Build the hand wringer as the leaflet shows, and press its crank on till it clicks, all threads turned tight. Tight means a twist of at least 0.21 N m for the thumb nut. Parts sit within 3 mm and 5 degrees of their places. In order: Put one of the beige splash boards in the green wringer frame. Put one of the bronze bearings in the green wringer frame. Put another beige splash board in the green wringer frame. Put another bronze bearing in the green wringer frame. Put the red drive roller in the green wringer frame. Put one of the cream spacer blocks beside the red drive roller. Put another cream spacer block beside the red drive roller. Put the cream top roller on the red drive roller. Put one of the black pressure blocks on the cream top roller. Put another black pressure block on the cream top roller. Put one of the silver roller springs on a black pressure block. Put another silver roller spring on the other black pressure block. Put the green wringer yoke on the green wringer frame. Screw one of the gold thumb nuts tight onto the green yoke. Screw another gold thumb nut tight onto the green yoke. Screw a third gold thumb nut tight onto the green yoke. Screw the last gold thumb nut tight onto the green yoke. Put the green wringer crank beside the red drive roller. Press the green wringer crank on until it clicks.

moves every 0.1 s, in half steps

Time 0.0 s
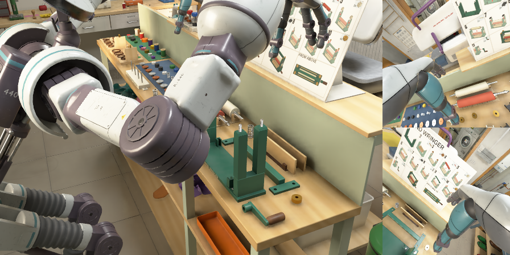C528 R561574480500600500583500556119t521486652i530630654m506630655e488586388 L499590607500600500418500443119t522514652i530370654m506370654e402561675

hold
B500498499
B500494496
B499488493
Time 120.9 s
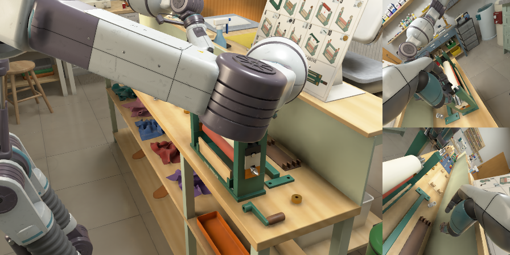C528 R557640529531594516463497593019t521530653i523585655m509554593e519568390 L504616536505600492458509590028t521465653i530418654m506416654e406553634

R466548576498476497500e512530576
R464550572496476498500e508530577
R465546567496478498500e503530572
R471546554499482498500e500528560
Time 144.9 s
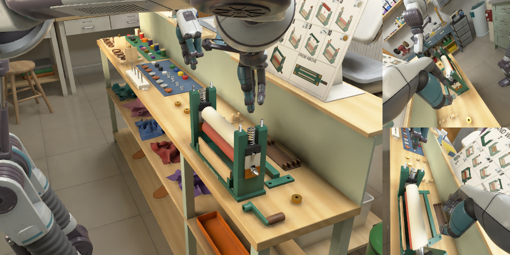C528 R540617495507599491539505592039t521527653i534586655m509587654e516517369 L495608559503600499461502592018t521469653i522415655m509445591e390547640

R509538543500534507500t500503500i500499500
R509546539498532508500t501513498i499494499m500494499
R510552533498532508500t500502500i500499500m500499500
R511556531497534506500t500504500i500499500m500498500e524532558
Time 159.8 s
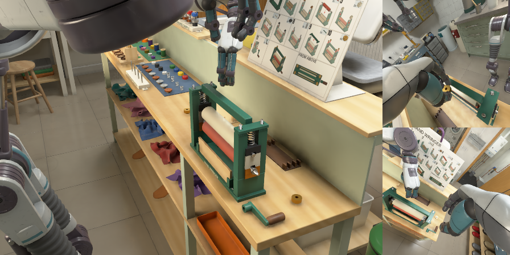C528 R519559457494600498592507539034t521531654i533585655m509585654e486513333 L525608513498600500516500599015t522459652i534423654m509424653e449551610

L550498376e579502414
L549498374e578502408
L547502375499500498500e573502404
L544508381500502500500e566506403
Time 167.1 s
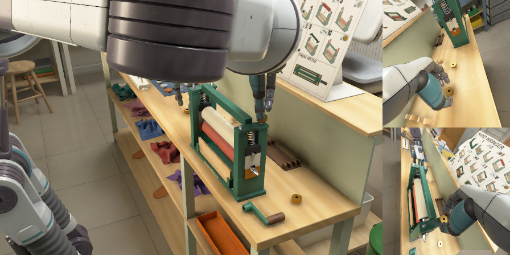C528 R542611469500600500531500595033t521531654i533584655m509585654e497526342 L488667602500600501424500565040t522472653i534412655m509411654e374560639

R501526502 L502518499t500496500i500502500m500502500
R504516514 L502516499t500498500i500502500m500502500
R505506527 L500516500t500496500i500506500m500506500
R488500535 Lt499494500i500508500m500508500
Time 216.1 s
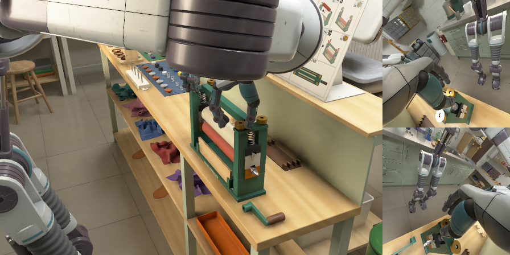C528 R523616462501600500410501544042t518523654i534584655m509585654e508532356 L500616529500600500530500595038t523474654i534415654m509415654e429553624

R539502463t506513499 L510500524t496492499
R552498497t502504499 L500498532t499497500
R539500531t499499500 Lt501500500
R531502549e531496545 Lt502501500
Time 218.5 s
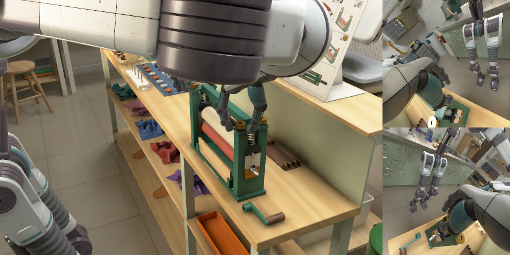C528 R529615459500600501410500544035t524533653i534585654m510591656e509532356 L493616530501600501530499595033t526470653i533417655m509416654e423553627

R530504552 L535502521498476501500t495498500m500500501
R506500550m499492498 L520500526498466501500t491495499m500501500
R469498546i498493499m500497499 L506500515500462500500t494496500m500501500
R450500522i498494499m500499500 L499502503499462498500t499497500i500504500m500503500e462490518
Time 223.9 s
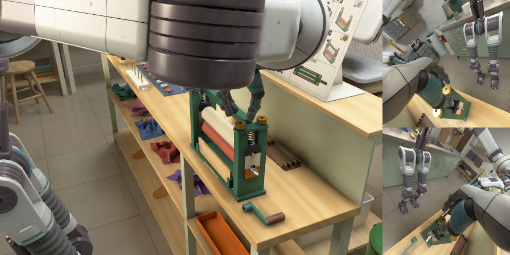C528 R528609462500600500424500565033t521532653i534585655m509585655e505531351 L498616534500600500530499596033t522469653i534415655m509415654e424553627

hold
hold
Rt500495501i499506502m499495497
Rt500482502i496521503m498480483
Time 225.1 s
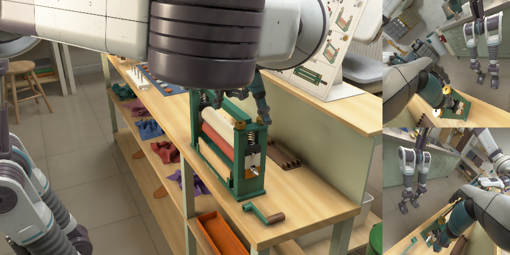C528 R528609462500600500424500565085t522487652i522629653m508554593e505531351 L498616534501600500530500595033t522469653i534415655m509415654e424553627

R504504491498502504500t500505501i500487502 L494498482
R506508483495502507500t500508501i500485501 L496500470
R508510474493502509500t500510501i500488500 L516500465
R511512468492504510500t500511500i500490500e500496500 L534500475498500501500e536500479
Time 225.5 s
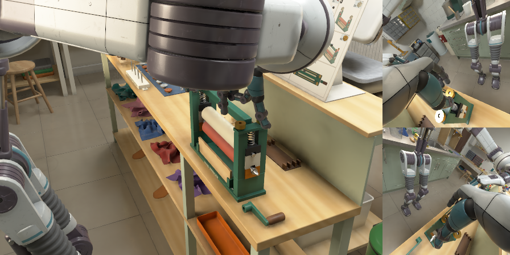C528 R529610459495600497425499566067t522495653i522611654m508554593e505532351 L499616529501600500530499595039t522475654i534415655m509415654e427554625

R513514460488504512500i500490500 L536500514t500492499e516494491
R516516456488504514500i500489500 L519498549t500492499
R516518456488504514500t499502498i499489500 L490498554t500498500
R514520457488506512500t499505500i500489500 L467502531500496500500t500501500
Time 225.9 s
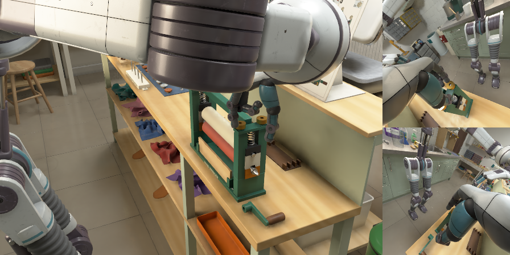C528 R532614449485598489427497569053t521503653i521597654m508554593e505532351 L501616535500600499530500596035t521467653i534408656m509414655e426553625

R517520458489506509500t500509500i501489500 L467502503500482500500t500496499i500508499m500504499
R519526461491506508500t500511500i501490500 L481500483500468500500t501487497i499513498m499507498
R521536469492506507500t500511500i500496500 L493500483500462500500t502479494i498514497m499511496
R522544478494508506500t500511500i500496500 L498502492500460500500t502482494i499510497m499509496e471490517
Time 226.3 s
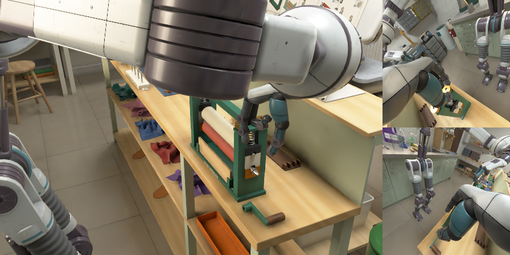C528 R536619442479597484431497572035t521515653i522588654m508554593e505534351 L498616534500600500508500600018t522460651i533421654m508421653e419553629

R521548485496510505500t500511500i500498500e509510511 L499502498500460500500t503471489i498514496m500513495
R519548489495512503500t500511500 L499502498500466500500t504468487i498515495m500515495
R521546492495512503500t500501500 L499500498499480498500t505468487i498516495m500515495
R519552493496512505500t501510499i502487498m500500498 L501502497497498499500t506467486i498516494m499517493
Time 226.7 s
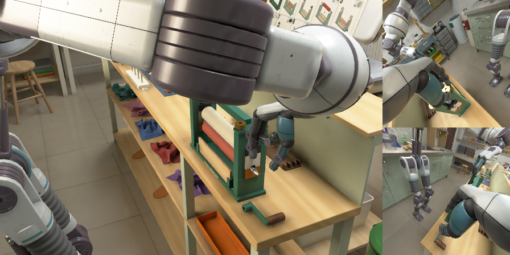C528 R539629439475595483437497578025t521525653i523586654m508554592e507537354 L497616534501600500489500599015t519458651i534423653m509421653e414551632

R520552495496512505500t500501500i500499500m500500501 L501504497498516501500t507467486
R520552498497512502500t500504500m500500501 L502504496501532502500m499518492
R520550498497512502500i499507501e510516517 L502504496500540500500
R519552496497512502500t500502500e510516517 L501504497500542500500
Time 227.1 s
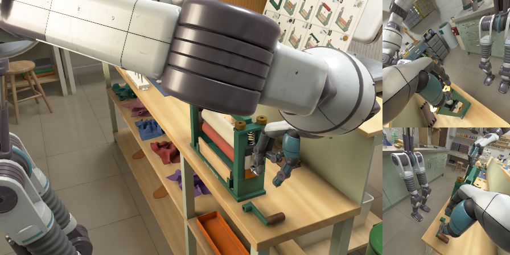C528 R543640439470594483444498583021t522529653i523585655m508554593e509542357 L498616534501600500510500599015t523458651i534423653m508422653e418552630

R519550496497512502500e511518519 L501504497500542500500
R517550497498512504500e510522517 L500504496501542502500
R517550497498514504500e508522518 L499504498501542502500
R517548497497512502500 L498504497499542503500i497518494m500515493
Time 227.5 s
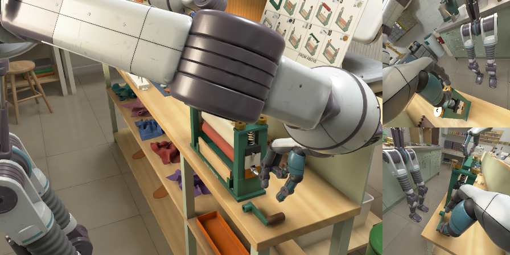C528 R546650438466592484452498588020t522530653i523586655m508554593e511546361 L498616534501600500538499593015t526458651i534422654m508423653e426553626

R516544500497510502500 L498504497498542501500
R513542499497508502500 L496504498500544500500
R509538499498508501500 L496504498501544502500t498467486m500514494e541496476
R506530499 L496506498501538502500
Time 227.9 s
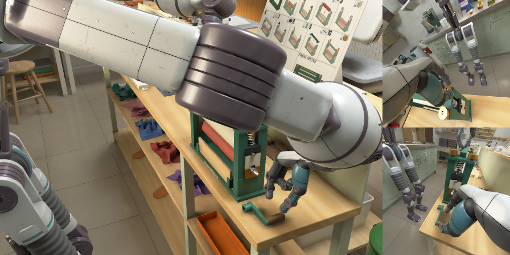C528 R549659438463592484458499591020t522530653i523586655m508554593e512551365 L499616534501600500562500579014t528458651i534421654m508424653e433553622

R502526499500502500500 L497506499501524502500
R501522502 L496506500t495467486m500512494
R501514502
R500510500 Lt493467486
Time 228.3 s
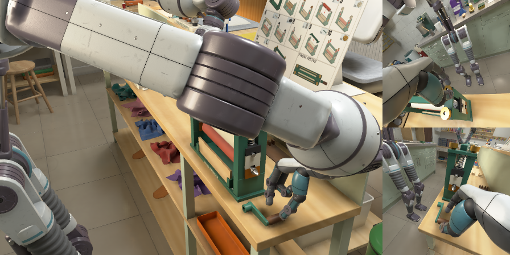C528 R549663438463591484458499591020t522530653i523586655m508554593e513554367 L499616534501600500567499575014t529457651i534421654m508425653e435552620

R500504500
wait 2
Lt492468486
R500500500
R500504500t500502500i500498500 L497506499498506501500t491471488i497517494m500511495
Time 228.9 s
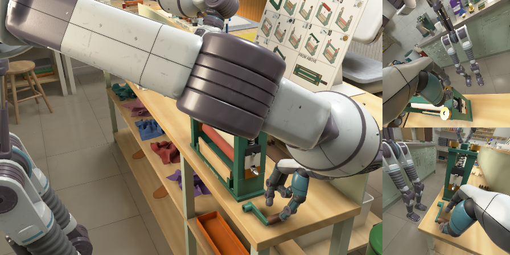C528 R549663438463592484458499591020t522530653i523586655m508554593e513554367 L498616534501600500567499575014t528457651i534421654m508424653e435552620

R502514499 L497506499498520501500t489477491i497514495m501508496
R503524501t499500500i499500500e504506511 L496506498501532502500t488481493i498512496m501506497
R502528499500502500500t500501500i500499500 L498508497501540502500t488484494i498508498m501506498
R502526499t500505499i500495499m500500498 L500508496501538502500t491487495i499506498m501505498
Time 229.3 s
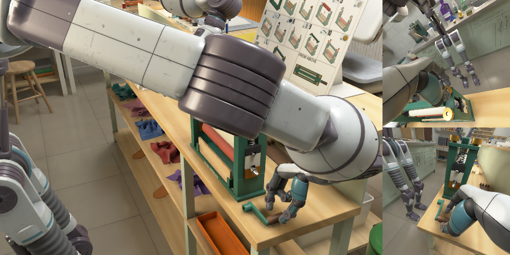C528 R549667438463592484458499591018t521531653i523585655m508554593e514556369 L498615534501600500579499562006t517451649i534425653m508424653e439552617

R500522500t500501500i500498500m501500500 L499510498501524502500t506495499i499504499
R499516503t500504500i501496500 Lt505496499m500504498
R501510502i500497501m500500501 L498512501i499504499
Ri500496500 Lm500503499
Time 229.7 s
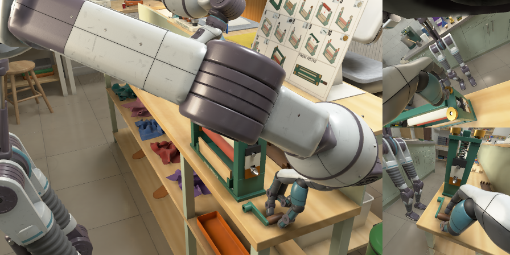C528 R550670438463592484459499591013t522534653i523581655m509554593e514558370 L498615533501600500584499554006t519451649i534424653m509425653e442552616

Rt499504500i500495500 Lt504496500
R498504501 Lt504497500m500502499
Rt499504500 Li499503499
Rt499505500i500498500
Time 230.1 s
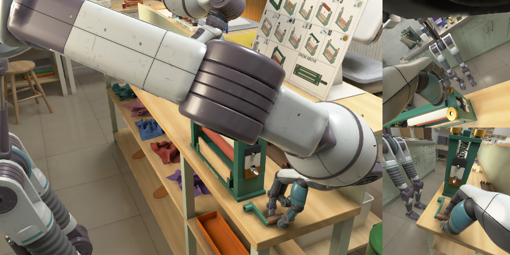C528 R550670438463592484459499591009t523536654i524576655m509554593e514558370 L498615533501600500584499554006t519452650i533424653m509425653e442552616

Rt499503500i500499500
Rt499507498i501493498m500500499
Rt500513496i502487496m500499496
Rt500517495i503484495
Rt500517495m500500496
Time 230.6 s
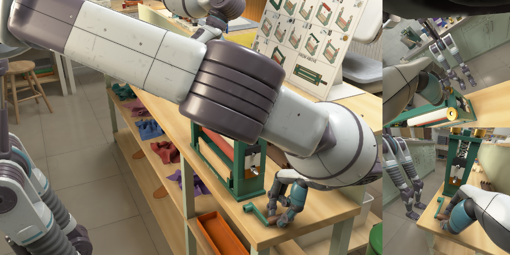C528 R549670438463592484459499591006t523537653i524573654m509554590e514558370 L498615533501600500584499553006t519451650i533424653m508425653e442552616

Rt500517495m500500496
Rm500500496
Rm500500496
Rt500518495i502485495m500500496
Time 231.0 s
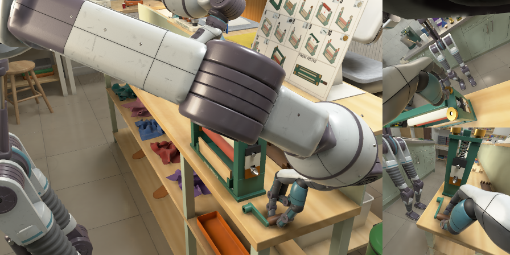C528 R549670438463592484459499591006t523538653i525574655m509554584e514558370 L498615533501600500585499553006t519451650i533424653m508425653e442552616

R500482500t501524493i503479492m500500496 L498508501t503500500i500502499m500500499
R500452500504502500500t501524492m500500496 L498504501t503508502i500497500m500496500e500494500
R496428498520510498500t502520494i503481493m500501497 L498502501t502515503i500492501m501491501
R486420496536518495500t503516496i502485495e449472414 Lt502517504i500492501m501491502
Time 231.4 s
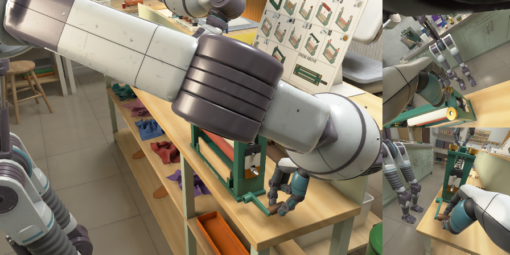C528 R549660438464593493462492592005t521539653i524574655m509554580e511554364 L498615534501600500585499553021t521460651i533419654m509419653e442551616

R478436490546528496500t503517495i502484494m500502499e432486401 L497506499t501516503i500494501
R477450488549538497500i502483494m500501499e424496403 Lt500505501i500499501m500499501
R480472486542540501500t503517495i503484494e429504419 L502504499500492500500
R484484489533536501500t503516495i502485495e440504438 L502508499500482500500t500498500i500501500
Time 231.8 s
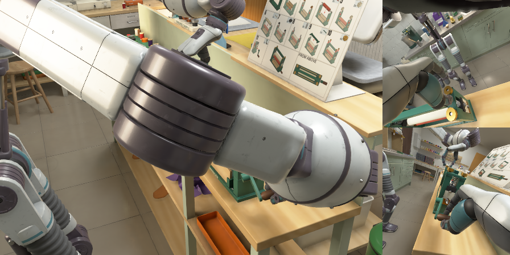C528 R545651438469591529484465592006t521538653i524574655m509556579e497552345 L498615533501600500583499556032t521469653i533416655m509416654e441551616

R486494492527532503500e448508451 L499510503498476501500
R486496492523528503500e450516458 L499508503498476501500
R489498493515522503500t504517495i503483494e455524466 L499504503500480500500
R490502494511518503500e459528473 L499504498500486500500
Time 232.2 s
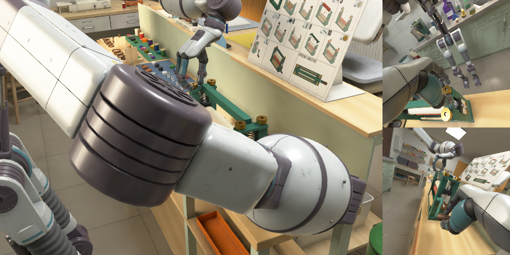C528 R543649437475585546501453588006t522538653i524574655m509556579e488554336 L498617534500600500573500568031t521468653i533416655m509416654e438552618

R493502495510516501500e461530477 L500502500500490500500
R493502495510514501500e462530478 L500502500500490500500
R494502497508512502500e464532482 L500502500500488500500
R494502497508512502500e462530483 L500502500500488500500
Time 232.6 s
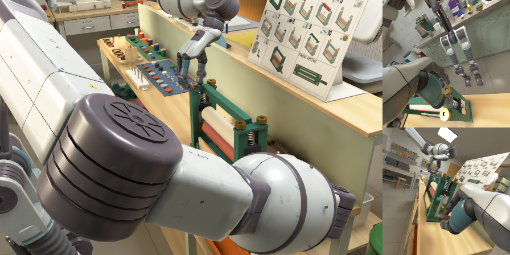C528 R542649437478582553509448585006t522538653i524574655m509556579e480560332 L498617533500600501567500574031t521468653i533416655m509416654e436553620

R494500497507514500500e459530482 L499500503498490501500
R493502495507514500500e458530483 L498502501498490501500
R493504495508516502500e458530483 L497502499500488500500
R495502496510516501500e456530484 L500500500500488500500
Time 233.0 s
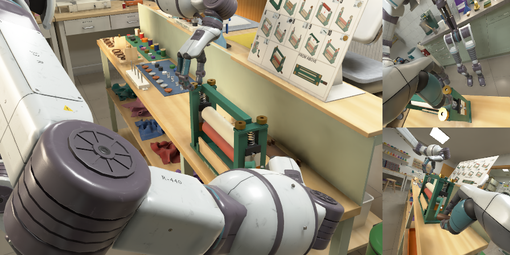C528 R541649436484579559519444581006t522538653i524574655m509556579e472566328 L498616534500600500561500579031t521468653i533416655m509416654e434553621

R493506495507516500500e454534485 L500502500500488500500
R492504498507516500500e455530487 L500500500500488500500
R492502498507516500500t504518495i503482494e452534489 L500500500500488500500
R494502497509516499500e453534491 L500500500499488498500
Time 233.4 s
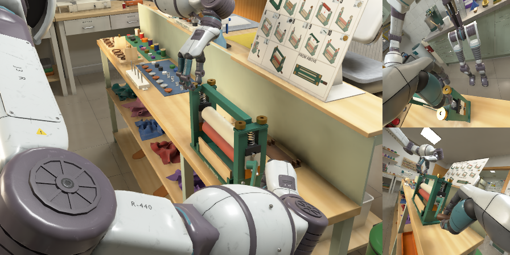C528 R540649436490576564527440575006t523538653i524574655m509556579e462572325 L498616534500600500554500584031t521468653i533416655m509416654e432553622

R491506496507516500500e451534492 L498502501500488500500
R491508496507522500500e439540492 L498502501500484500500
R489510497509528499500t503517495i502484494e424550493 L500500500500480500500
R485516495510530501500e414554495 L498502501500476500500
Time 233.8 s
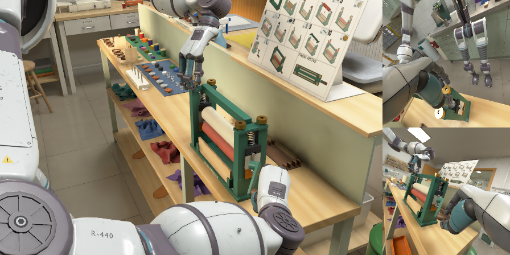C528 R539651435501572569539436567006t523538653i524574655m509556579e450580323 L498617534500600500544500590031t521468653i533416655m509416654e429553624

R485516495509532499500t503515496i502485495e404564503 L498502501500476500500
R485522497509542499500t503516496e379582515 L500500500499470498500
R480532498506550499500t503517495i503484494e358596530 L499502498497466499500
R477536497506554499500e349602547 L498500501497460499500
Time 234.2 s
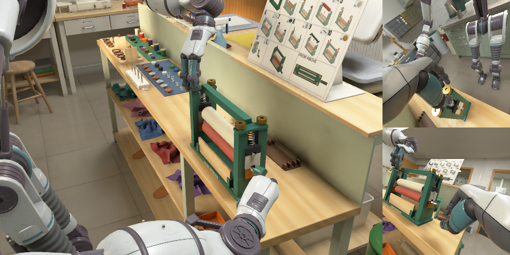C528 R536656434522569569556433549006t523538653i524574655m509556579e427595326 L498617534500600500523500597031t521468653i533416655m509416654e423553627

R478536499504552500500e353602565 L497500502500458500500
R481530507504544500500 L498500501500458500500t500496500i500504500m500504500
R485518518502532499500t503520494i503482494 L501498502499458498500t500495500i500505500m500505500
R487514517500518500500t503521493i503480493 L501506502500466500500i500505500m500505500
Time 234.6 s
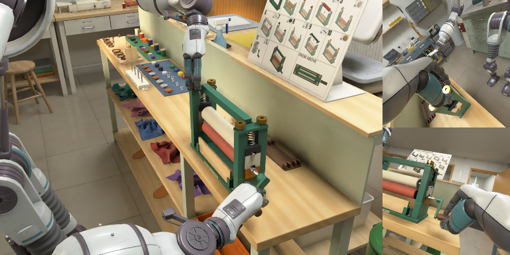C528 R533661435540567562567432530006t523538653i525574655m509556579e403612337 L497617534500600500493500600023t521464653i533420655m509420654e416552631

L500504500t500496500i500505500m500505500
Rt503520494 L500500500499496498500t500496500i501500500m499500500
R503500501502500499500t503519494i502482493 Lt500499500i500501500m500501500
Rt503518495 Lt501484495i499508497m499508496
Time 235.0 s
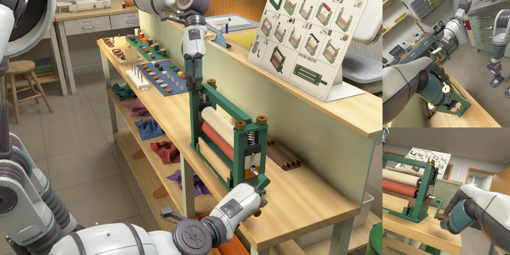C528 R533662436541567562567432529006t523539653i524574655m509556579e400614340 L498617534501600500488500599021t521463654i534421655m509421655e414552632

Rt503517495i502483494 Lt503470488i497516494m499515493
Lt505461483i497521492m499519491
Rt503518495i503482494
L502500499500510500500m499519492
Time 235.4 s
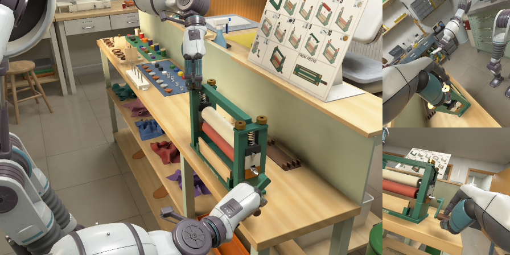C528 R533662436541567562567432529006t523538653i524574655m509556579e400614340 L497617534501600500489500599015t521459652i535424654m509423654e414552632

L501500497500524500500
L501500497501536502500e533500485
Rt503517495i503484494 L502500499501540502500
Rt502516496i502485495 L501500497501540502500
